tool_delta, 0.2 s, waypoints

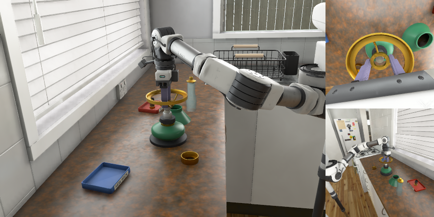R -2 366 1023, 0 100 1, 17 -1 98, 51. Base. Camera 513, -1 36 93, 100 4 0

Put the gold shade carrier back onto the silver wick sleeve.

R501499521500500500487 B500500500
